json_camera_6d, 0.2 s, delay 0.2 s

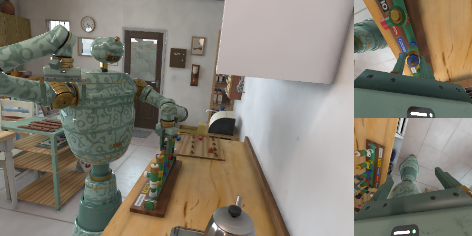R -396 -57 770, -8 96 26, -90 4 -43, 110. L -58 154 1075, -8 96 26, 73 24 -64, 36. Base. Camera 619, 8 -96 -26
{"right": {"position": [-0.396, -0.057, 0.770], "rotation": [0.428, 0.268, -0.863, -0.900, 0.040, -0.434], "gripper": 0.110}, "left": {"position": [-0.058, 0.154, 1.075], "rotation": [0.674, -0.139, 0.725, 0.734, 0.237, -0.637], "gripper": 0.036}, "base": [0.000, 0.000, 0.000]}

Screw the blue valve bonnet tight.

{"right": {"position": [-0.395, -0.057, 0.770], "rotation": [0.428, 0.268, -0.863, -0.900, 0.039, -0.434], "gripper": 0.110}, "left": {"position": [-0.058, 0.155, 1.075], "rotation": [0.676, -0.139, 0.724, 0.732, 0.237, -0.639], "gripper": 0.051}, "base": [0.000, 0.000, 0.000]}
